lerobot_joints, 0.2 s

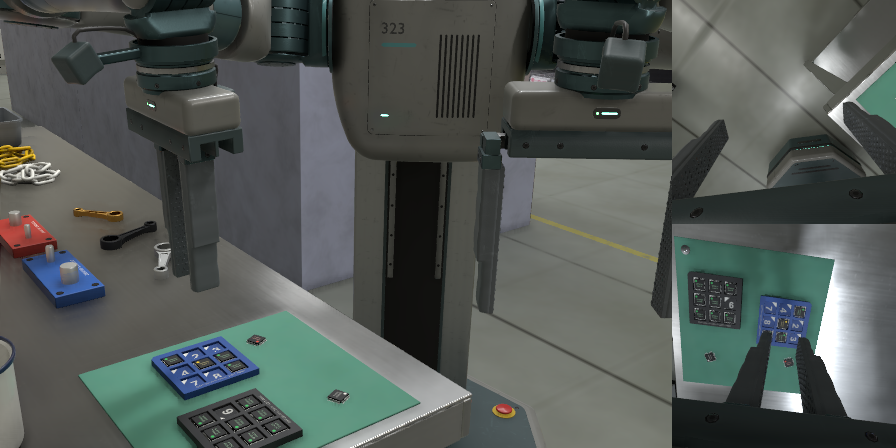R joints 104 36 -97 82 -77 93 -82, 681 -239 104, -3 2 -100, -78 -62 1, 28. L joints 95 12 -79 59 -92 103 -133, 744 80 117, 0 0 -100, 0 -100 0, 128. Torso joints 543. Camera 1302 -79 377, -94 -5 -34, -6 100 0
{"right_j1.pos": 104.4, "right_j2.pos": 35.8, "right_j3.pos": -97.2, "right_j4.pos": 82.4, "right_j5.pos": -77.0, "right_j6.pos": 92.9, "right_j7.pos": -82.2, "right_grip.pos": 22, "left_j1.pos": 95.3, "left_j2.pos": 12.3, "left_j3.pos": -78.6, "left_j4.pos": 59.4, "left_j5.pos": -92.1, "left_j6.pos": 103.4, "left_j7.pos": -132.6, "left_grip.pos": 100, "t1.pos": 542.5}

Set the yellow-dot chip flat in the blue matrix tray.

{"done": true}
